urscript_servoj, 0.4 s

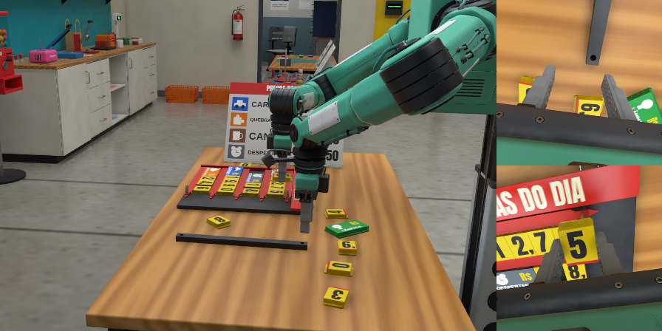R joints 54 16 -79 100 -124 96 76, 480 15 946, 0 -1 -100, -4 100 -1, 39. L joints 73 69 -109 124 -117 66 59, 398 328 936, 0 0 -100, -6 -100 0, 58. Torso joints 797. Base. Camera 369 1495 1403, 13 -95 -28, -99 -14 1
servoj([0.9431, 0.2835, -1.3755, 1.7472, -2.1699, 1.6748, 1.3315]) # right
rq_move(164) # right
servoj([1.2751, 1.1999, -1.8986, 2.1719, -2.0359, 1.1494, 1.0315]) # left
rq_move(120) # left
set_torso([0.797])
set_base([0.000, 0.000, 0.0000])

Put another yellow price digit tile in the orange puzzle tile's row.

servoj([1.0024, 0.1301, -1.3646, 1.4168, -2.1551, 1.5951, 1.1793]) # right
rq_move(187) # right
servoj([1.2117, 1.4493, -1.9337, 2.2508, -2.1126, 1.0634, 0.8820]) # left
set_base([0.000, 0.000, -0.0002])
